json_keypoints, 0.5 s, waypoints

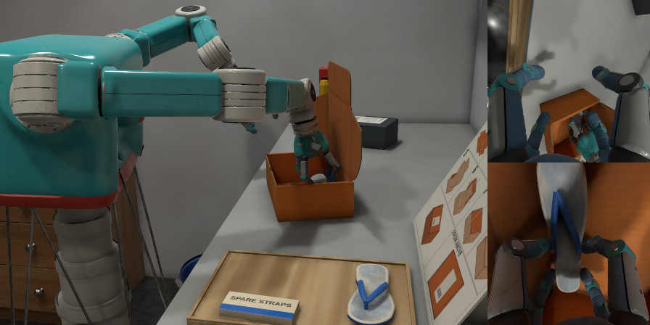R 553 41 33, 24 0 -97, -71 68 -18, 46, tips 0 -32 121, 27 0 120, 0 28 121, -31 0 121. L 434 250 143, 55 1 -84, 57 73 38, 79, tips 0 46 123, 47 0 123, 0 -47 123, -46 0 123. Base. Camera 354 -1105 447, 2 96 -30, 100 -3 -4
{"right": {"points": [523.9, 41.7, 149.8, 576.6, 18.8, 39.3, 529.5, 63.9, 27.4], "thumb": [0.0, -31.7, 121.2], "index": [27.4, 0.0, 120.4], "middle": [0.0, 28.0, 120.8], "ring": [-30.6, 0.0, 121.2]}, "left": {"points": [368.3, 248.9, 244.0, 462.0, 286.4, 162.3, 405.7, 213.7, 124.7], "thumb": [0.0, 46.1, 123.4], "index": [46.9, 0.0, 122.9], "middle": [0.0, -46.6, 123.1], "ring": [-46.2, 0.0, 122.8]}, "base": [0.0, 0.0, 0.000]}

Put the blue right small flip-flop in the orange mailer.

{"right": {"points": [523.9, 42.0, 139.2, 571.7, 23.9, 27.6, 534.6, 59.4, 18.1], "thumb": [0.0, -25.7, 119.2], "index": [17.4, -2.0, 117.4], "middle": [-2.0, 13.0, 115.8], "ring": [-14.6, -2.0, 116.2]}, "left": {"points": [368.2, 248.7, 244.6, 462.1, 286.1, 162.9, 405.7, 213.3, 125.3], "thumb": [0.0, 46.4, 123.4], "index": [46.7, 0.0, 123.7], "middle": [0.0, -47.4, 123.0], "ring": [-46.5, 0.0, 122.8]}, "base": [0.8, 0.0, 0.000]}
